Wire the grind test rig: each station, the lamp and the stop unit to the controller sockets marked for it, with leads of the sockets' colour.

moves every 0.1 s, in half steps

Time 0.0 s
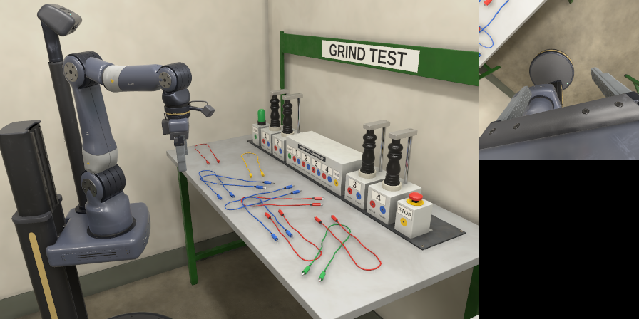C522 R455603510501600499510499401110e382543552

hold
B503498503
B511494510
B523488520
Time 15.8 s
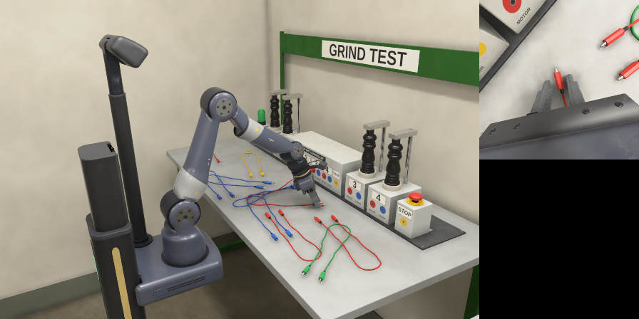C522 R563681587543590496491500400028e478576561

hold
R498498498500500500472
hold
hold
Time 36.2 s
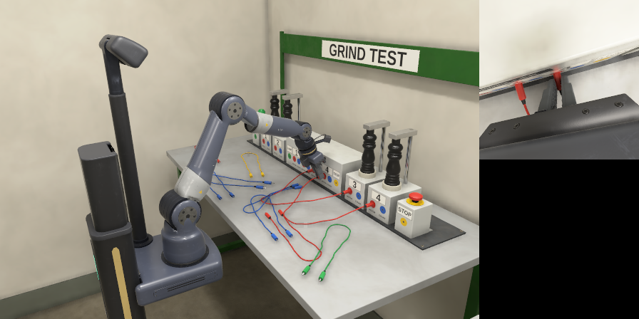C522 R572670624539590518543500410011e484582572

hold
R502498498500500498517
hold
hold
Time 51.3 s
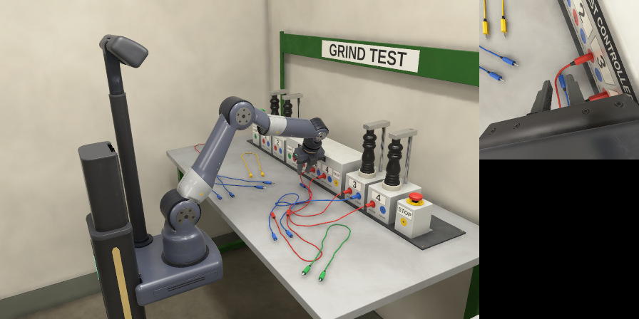C522 R555667629486590541594500533028e492586570

R500498498500500500500
hold
hold
R505508494503500492487
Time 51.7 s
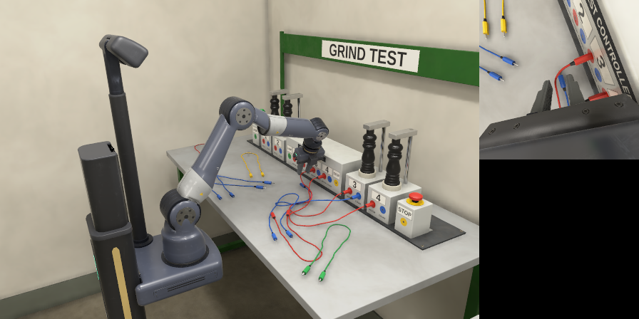C522 R555667629486590541594499534028e492586570

R511518491503498486500
R511520489504496484500
R511520491503496486500
R507524495503498490500
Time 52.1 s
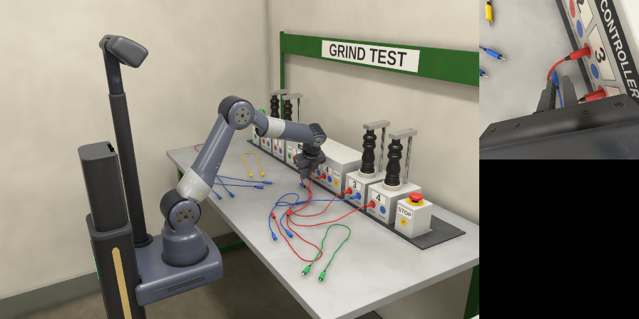C522 R558672628494590543593488536015e491585569

R500528496
R498528498
R498522500500500500505
R490514501
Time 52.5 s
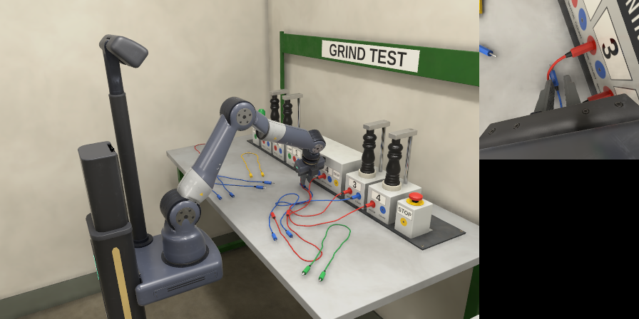C522 R557678628495590544593488536020e493586569

R484506502500500500503
R486504501
R492508499
R496512500
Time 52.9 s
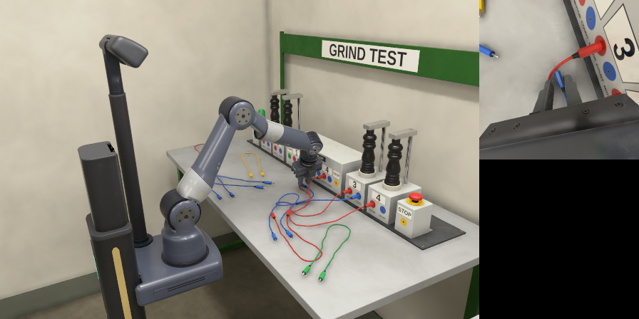C522 R555679628495590544593488536022e492586570

R498512500
R498508498
R498506498
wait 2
R498506498500500500478
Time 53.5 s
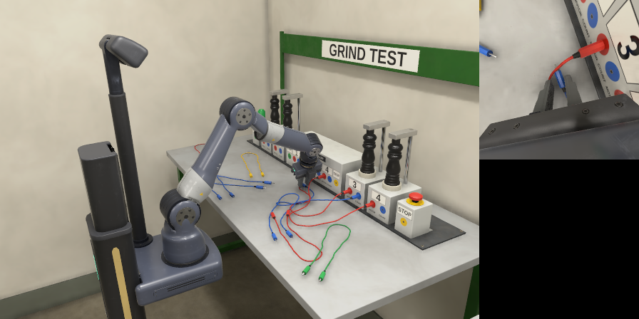C522 R555680628495590544593488536022e492586570

hold
hold
hold
hold
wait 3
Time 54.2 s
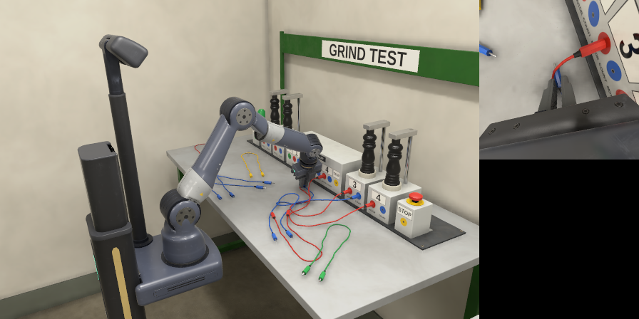C522 R555681628495590544593488536011e492586570

R500500498498516500500
R500498496498534502500
R500496496500552504500
R500494496499566506500
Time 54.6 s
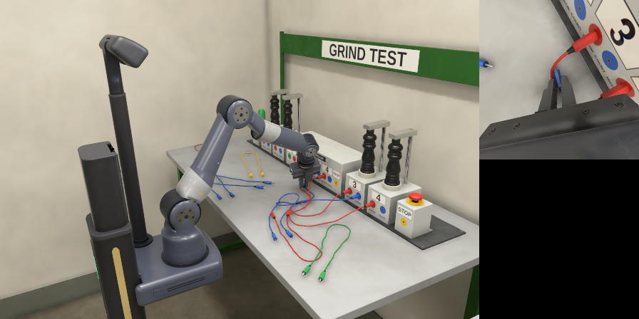C522 R555681628503590543599490514011e489584569

R500492496499574506500
R500490496499578506500
R500490496502580504500
R500490496504580504500
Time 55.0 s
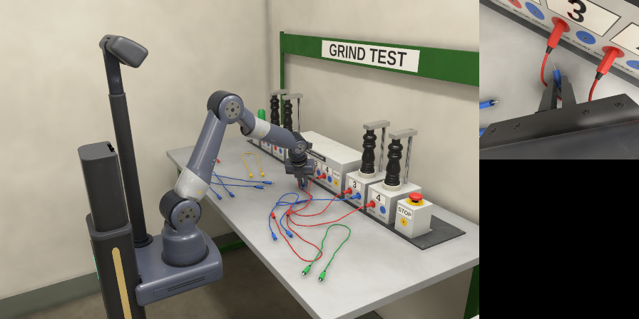C522 R556679627523590536591494459011e482580569

R500490496504582504500
R500488496504580504500
R502472496506568505500
R504460498504552502500
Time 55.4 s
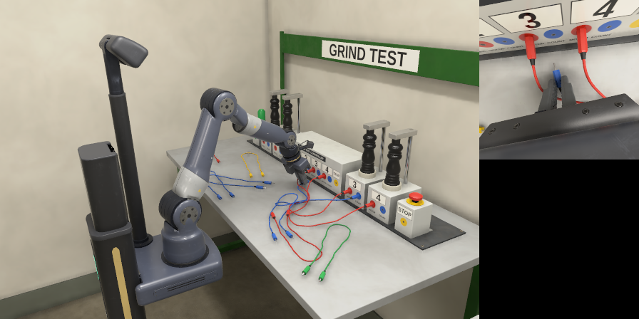C522 R556676627537590522554499416011e477578571

R512462503502528502500
R519474508500510500500
R516486506
hold
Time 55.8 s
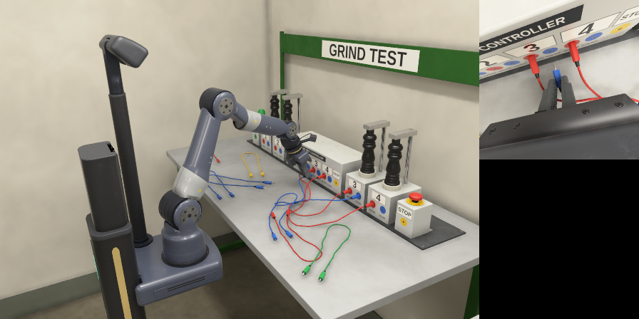C522 R559670628539591518543499410011e477578572

R500498498502500500500
R500498498
hold
R500498500
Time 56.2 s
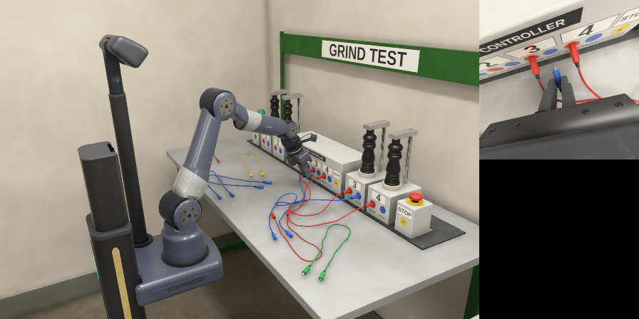C522 R559670628539590518543500410011e477578572

R510496503
R519496508
R521496508
R517498508
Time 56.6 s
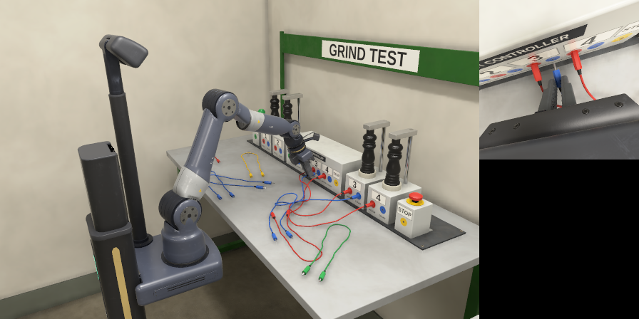C522 R562669630538590518543500410011e479580573

R516498506
R516498506
R518498506
R519498508
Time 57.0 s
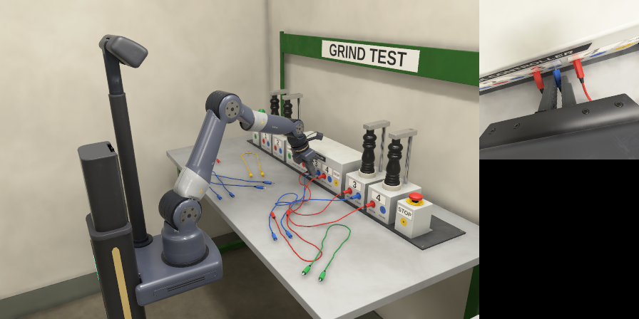C522 R565669631538591518543500410011e482582575

R519498508
R523498510
hold
hold
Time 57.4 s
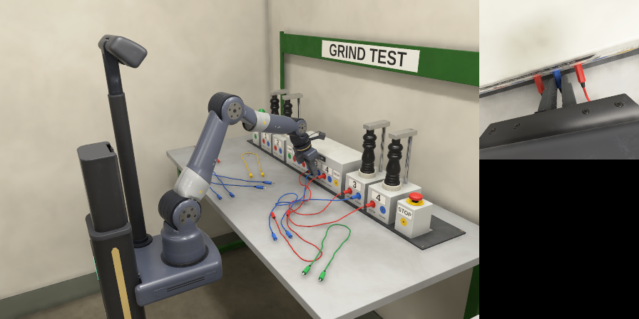C522 R567670632536592517543500410011e484583576

R508498503
R500498500
R498498498
hold
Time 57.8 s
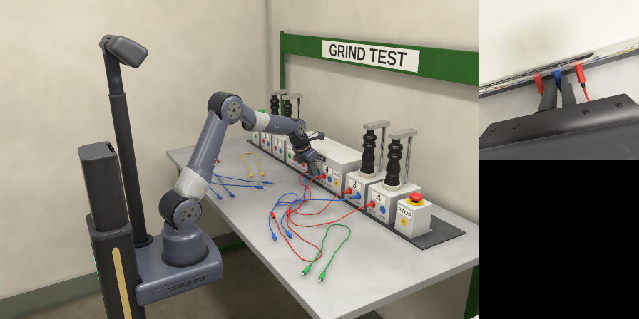C522 R567669632538591518543500410011e483582575

hold
R500498498500500498517
hold
hold
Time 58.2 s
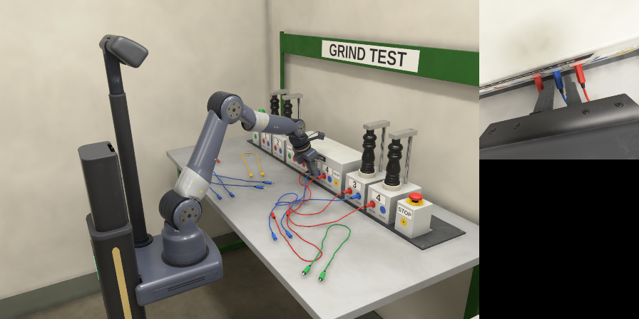C522 R567669632539590518543500410026e483582575

hold
R492488497
R483470492
R460456496500516500500
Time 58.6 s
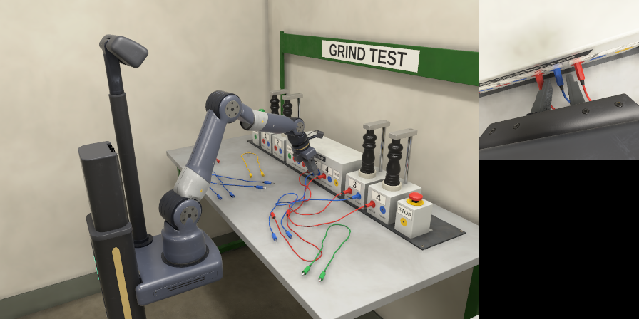C522 R565667631539590518543500410028e481581574

R433452508500542500500
R413466522500564500500
R406488535500576500500
R405506545500584500500
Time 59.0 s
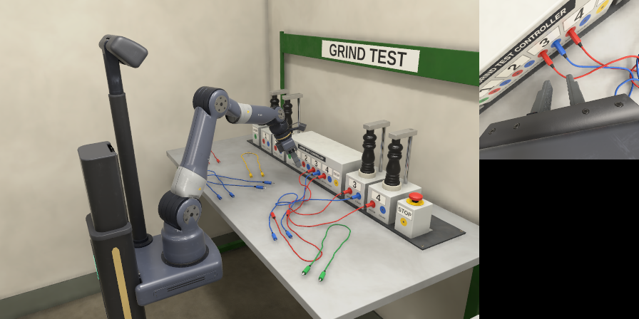C522 R548660636543590501502500400028e471578577

R407512545500586500500
R403512547500586500500
R403512547500586500500
R405512545500586500500
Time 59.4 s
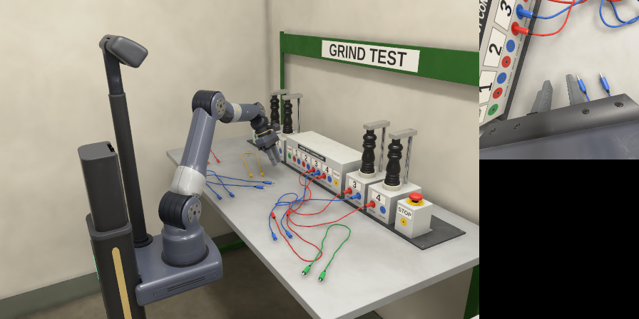C522 R530662645537590478449500414028e468584591

R405512543500586500500
R407516543500582500500
R409522543500580500500
R428528533500566500500
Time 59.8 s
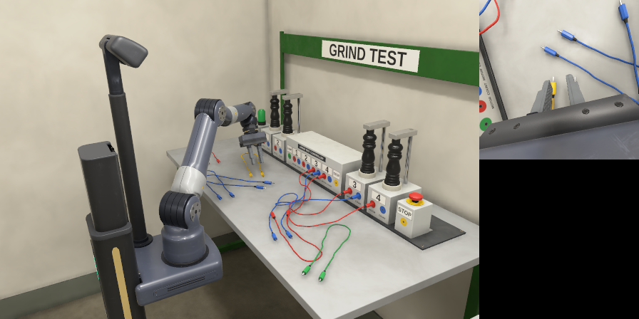C522 R508667657514590459405500467028e467595605

R458532518500544500500
R481528506500524500500
hold
hold
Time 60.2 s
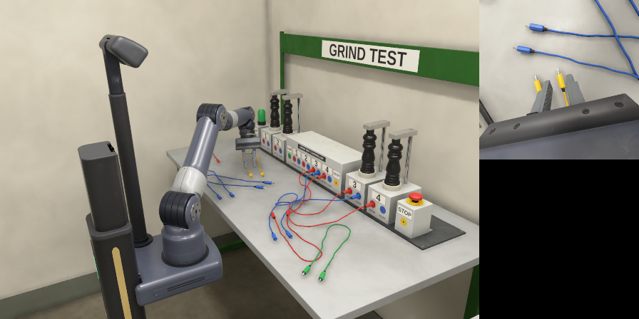C522 R502672660505590457401500488028e468599609

hold
hold
R500516498502500500500
R502534500504500502500
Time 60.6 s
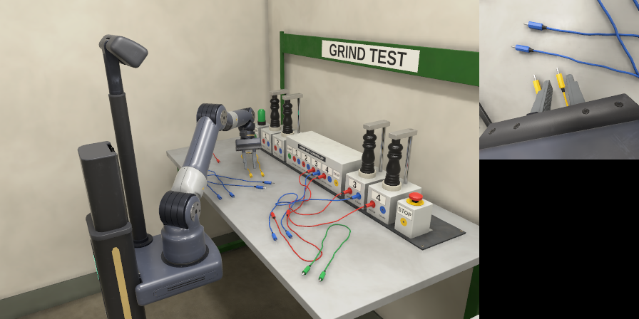C522 R502673660505590457401500488028e468599609

R502540500
R500534498
R500522498
R500512498
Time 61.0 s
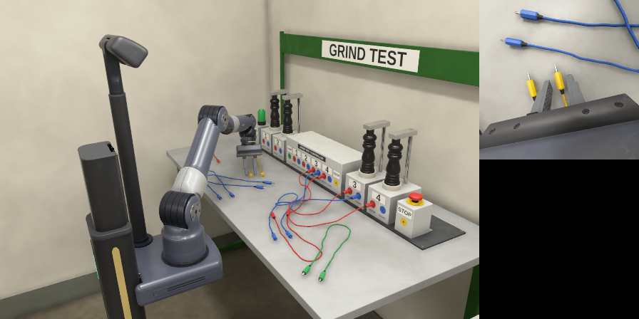C522 R502681660504591458401499488028e469601611

hold
hold
R498498498500500500472
hold
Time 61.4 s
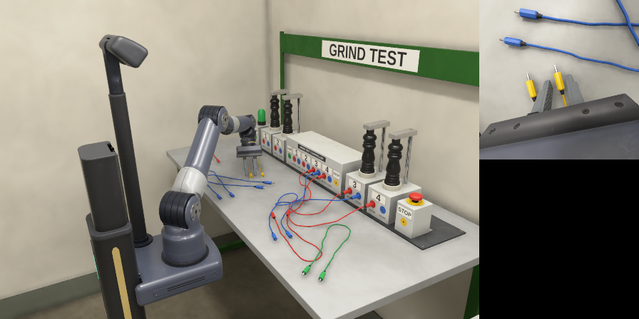C522 R502682660504591458401499488022e469601611

hold
hold
hold
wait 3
R500476498500496498500
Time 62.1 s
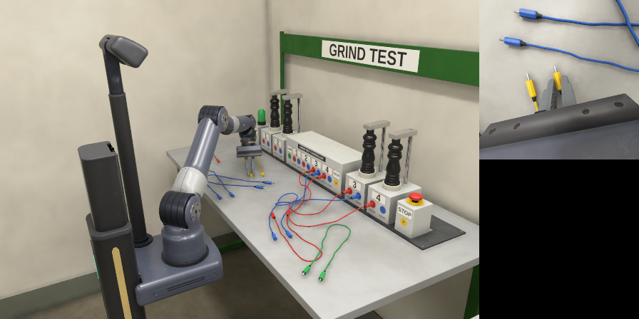C522 R502681660504591458401499488011e469601611

R503452494500488498500
R516428481500468500500
R534420465500448502500
R558438443500438500500
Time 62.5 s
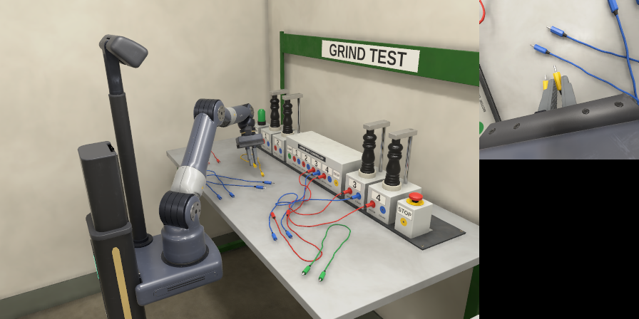C522 R506668657514591460406499466011e466594604

R575470427500436500500
R584486418500436500500
R585490416502436500500
R584492418502434500500
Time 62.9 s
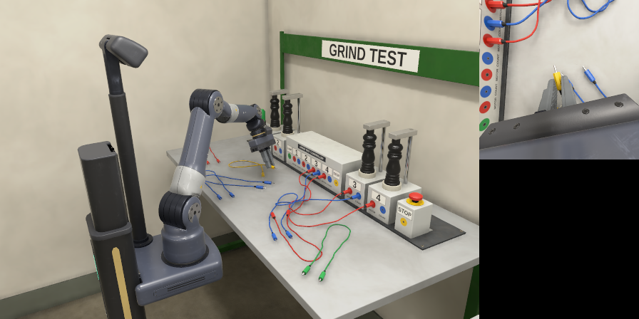C522 R525664638532591474437500423011e466581588

R582492420500436500500
R582492418500436500500
R580494421500438500500
R582494422500436498500
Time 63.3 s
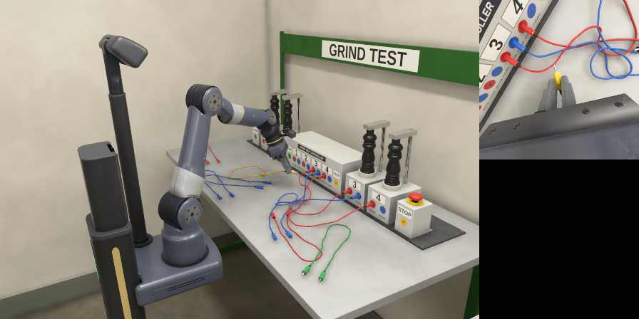C522 R543663621541591492480500402011e466574572

R580492423502438500500
R580492421502438500500
R582498426500438500500
R582514442500442498500
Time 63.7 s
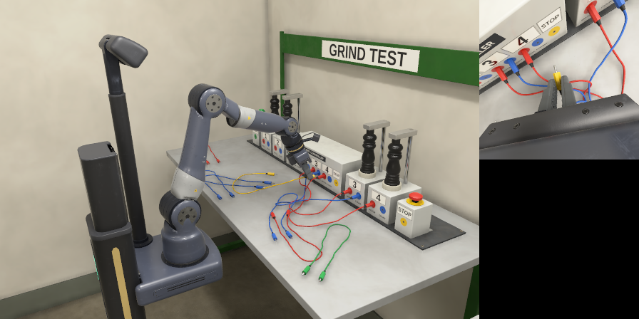C522 R561662605540591511525501403011e469573561

R580532462500450498500
R562538484498468498500
R538534500498486500500
R516518506
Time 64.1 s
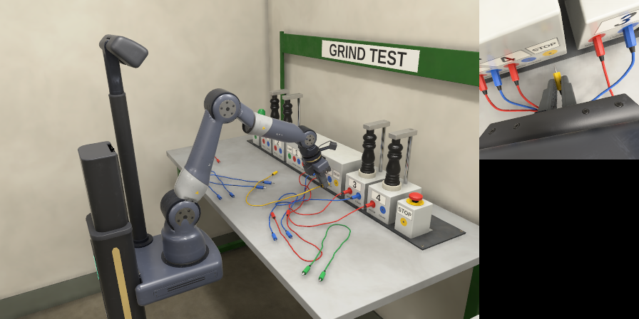C522 R572670602538591518543500410011e481577562

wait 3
R498500500
hold
hold
R498500500
hold
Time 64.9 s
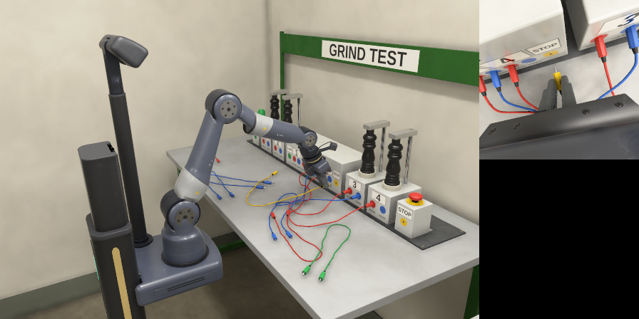C522 R572670602538591518543500410011e482578562

hold
hold
R510498505
R519498510
R519500510
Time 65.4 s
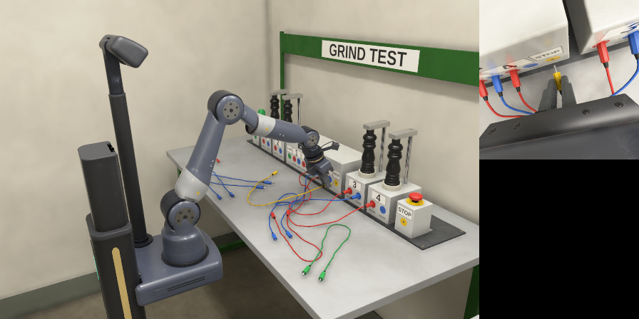C522 R575670604537591518543500410011e483579563

R517498508
R515498508
R515498508
R517498508
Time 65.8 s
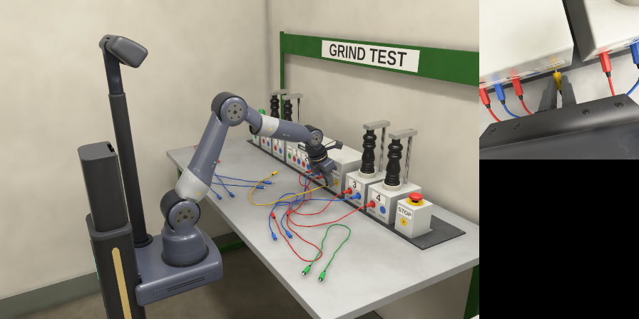C522 R578670605537591518543500410011e486581564

R517500508
R517498508
R519500510
R515500508
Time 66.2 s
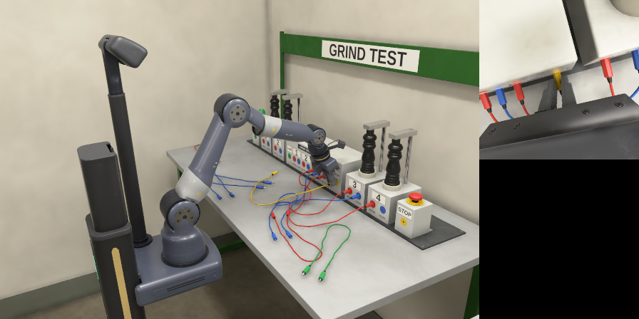C522 R580670606536592517543500410011e488582565

hold
R508498505
R500498500
hold
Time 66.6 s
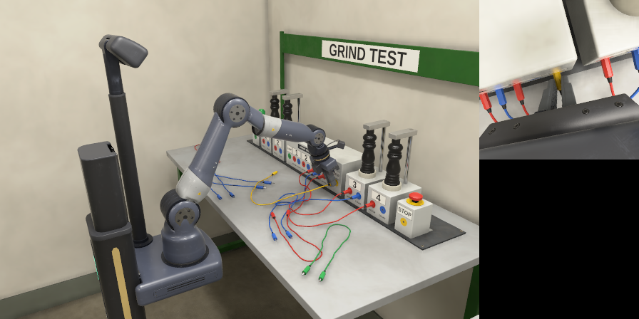C522 R580670606537591518543500410011e488582565

R500498500
hold
hold
R500498500502500498517
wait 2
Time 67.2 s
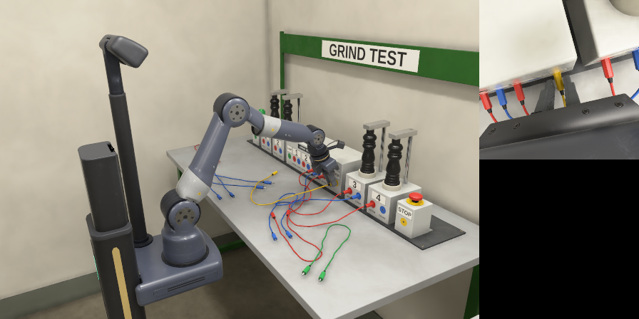C522 R580670606538591519543500410023e488582565

hold
R492488497
R482470494
R465456505500496500500
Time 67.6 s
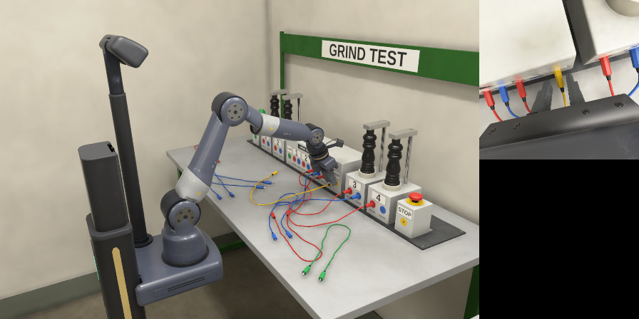C522 R579667606538591519543501410028e485580564

R441450526500488500500
R427460553500482500500
R422484575500480500500
R425502587500480500500
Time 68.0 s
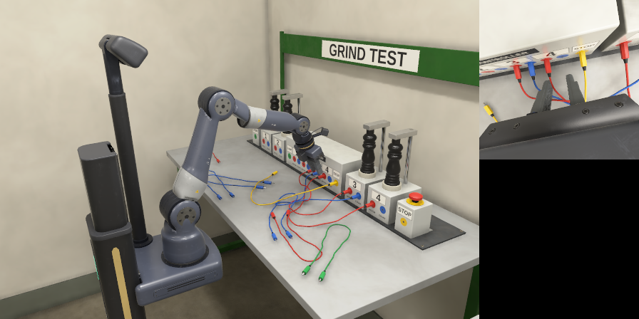C522 R564660617536590523553500415028e476576564

R427506591500478500500
R425506591500478500500
R425506591500478500500
R427506591502478500500
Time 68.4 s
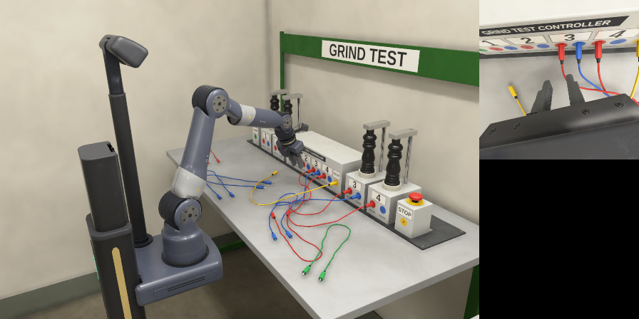C522 R551661634533591527564500423028e471575570

R427506589502478500500
R429506588502478500500
R430508584502480500500
R443514569502484500500
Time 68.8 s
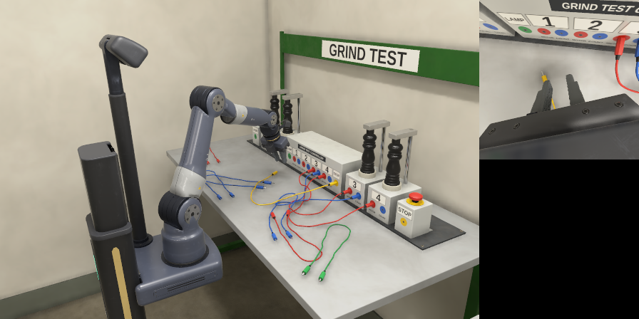C522 R533663656528590533577500436028e468577577

R461520546500488500500
R482518522
hold
R498500498
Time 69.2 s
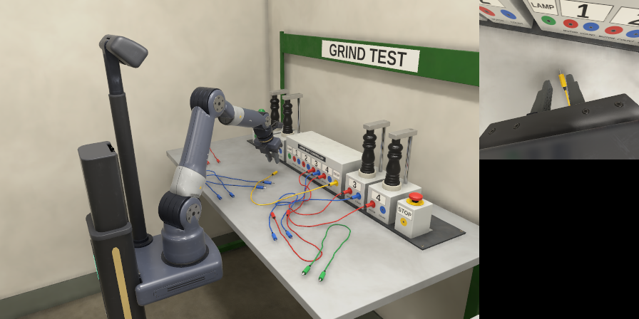C522 R528667663526590534580500440028e468579581

hold
hold
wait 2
R502496496
hold
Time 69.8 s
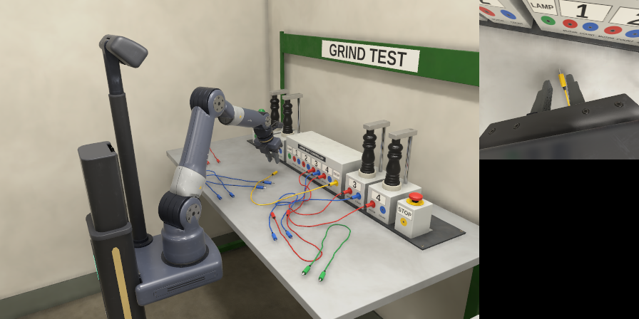C522 R528667663526590534580500440028e468578581

R500498496
hold
hold
R498514498
R498532496500498502500
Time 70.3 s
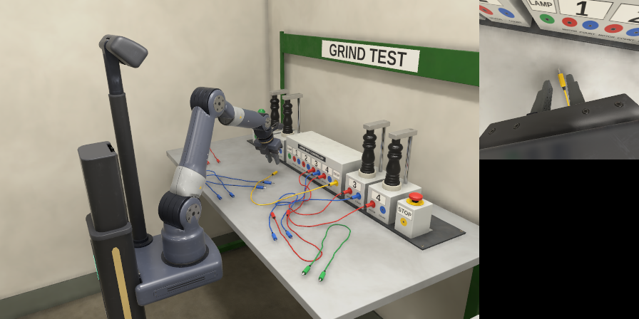C522 R528668663526590534580500440028e468579581

R498546496
R500548498500500500500
R498544498
R498534498
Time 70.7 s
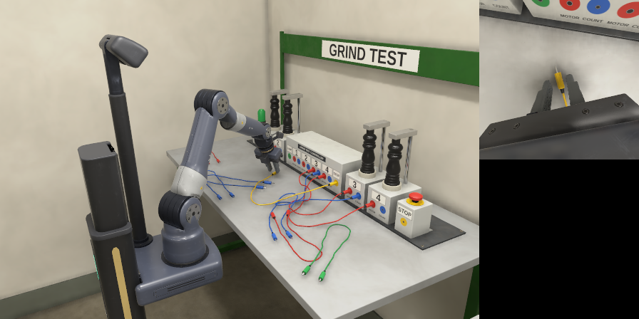C522 R528678663525591534581500441028e471581584

R500522498
R500512498
hold
hold
